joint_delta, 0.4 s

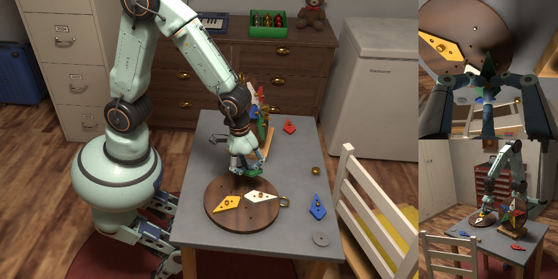R joints 18 0 130 9 29 -74, 352 -115 96, 19 -4 -98, 65 76 9, 9, tips 0 -13 131, 11 6 132, -11 6 132. Torso joints 162. Base. Camera 289 -855 828, -6 77 -64, 100 7 0

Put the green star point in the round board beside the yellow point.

R553526509478575683491t500505497i493496495m507496495 B500500500
